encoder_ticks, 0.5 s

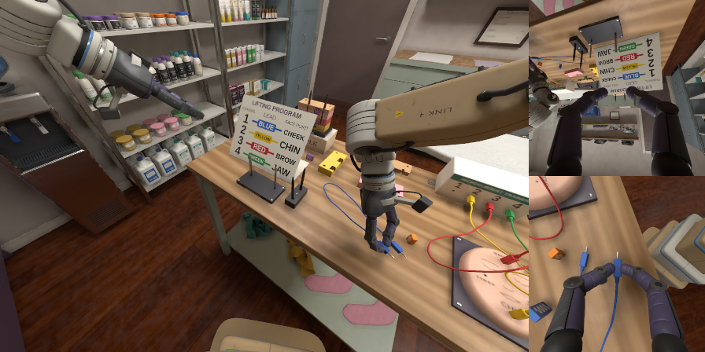R joints 122 -3 -142 83 -72 55 25, 347 -233 56, -42 -31 -86, -63 78 3, 5, tips 0 -10 145, 0 12 146. L joints 130 55 -90 109 -66 17 25, 473 223 292, 53 -49 -70, 68 73 0, 27, tips 0 22 146, 0 -21 147. Torso joints 407. Base. Camera 113 14 460, 72 10 -69, 14 -99 0
3433,2009,436,2991,1224,2675,2338,5,0,-10,145,0,12,146,3531,2678,1027,3294,1298,2237,2332,27,0,22,146,0,-21,147,407,0,0,2048

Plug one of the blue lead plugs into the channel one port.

3620,2131,511,3085,1294,2637,2157,0,0,11,133,0,-21,126,3530,2678,1026,3293,1299,2237,2331,27,0,22,146,0,-22,147,407,0,0,2048
